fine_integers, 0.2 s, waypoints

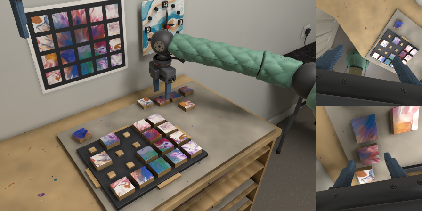R 841 -594 65, 0 1 -100, -95 31 0, 64. L 872 -67 431, 0 0 -100, 0 -100 0, 110. Camera 334 146 611, 48 -68 -56, -81 -58 1
84085,-59449,6520,-18423,25363,24,6416,87182,-6716,43080,-31400,-7,23,11000

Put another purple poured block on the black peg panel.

84105,-59338,5412,-18353,25501,-119,6416,87199,-6750,43062,-31397,-1,45,11000
